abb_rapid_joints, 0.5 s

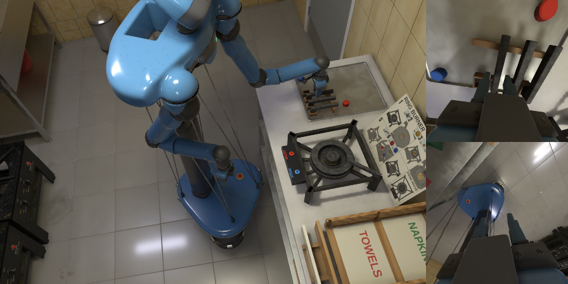R joints 1 -40 140 0 -100 -1, 195 -217 109, 0 0 -100, 0 -100 0, 44. L joints 31 13 87 0 -100 -1, 459 439 68, 0 0 -100, 49 -87 0, 31. Torso joints 811. Base. Camera 633 -944 1716, -30 47 -83, 92 37 -12
T_ROB_R: MoveAbsJ [0.7,-39.9,139.9,0.0,-100.0,-0.8], vmax, fine, tool0;
T_ROB_R: g_MoveTo 44.4;
T_ROB_L: MoveAbsJ [30.6,13.4,86.7,0.2,-100.1,-1.0], vmax, fine, tool0;
T_ROB_L: g_MoveTo 31.4;
Set_torso [811.3];
Set_base [0.0,0.0,0.0];

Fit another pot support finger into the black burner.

T_ROB_L: MoveAbsJ [30.6,13.3,84.4,0.2,-97.7,-1.0], vmax, fine, tool0;
